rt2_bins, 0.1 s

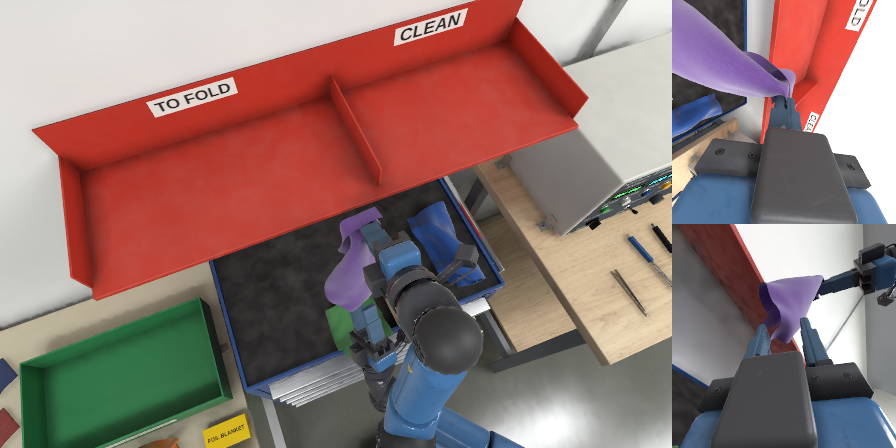R 565 50 216, 70 -2 72, -70 -24 67, 44. L 622 17 414, 88 0 -47, 47 0 88, 2. Base. Camera 390 156 991, 42 -14 -90, -37 -93 -2

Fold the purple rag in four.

0 128 128 130 128 128 128 136 128 128 128 128 128 128 251 128 128 128
